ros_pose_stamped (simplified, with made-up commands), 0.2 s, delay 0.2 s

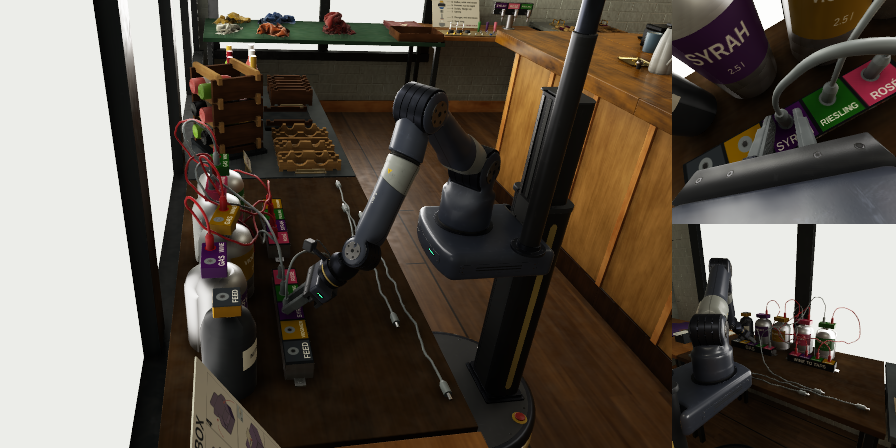R 572 235 65, 68 -18 -71, -26 -97 0, 28. Base. Camera 698 1295 891, -18 -85 -49, -98 17 6
pose: {position: {x: 0.5720, y: 0.2349, z: 0.0655}, orientation: {x: 0.917, y: -0.119, z: 0.378, w: 0.050}}
gripper: {position: 0.0281}
base: {forward: 0.0000, left: 0.0000, turn_left: 0.000}

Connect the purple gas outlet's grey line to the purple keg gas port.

pose: {position: {x: 0.5337, y: 0.2273, z: 0.1073}, orientation: {x: 0.921, y: -0.072, z: 0.377, w: 0.073}}
base: {forward: 0.0000, left: 0.0001, turn_left: 0.000}
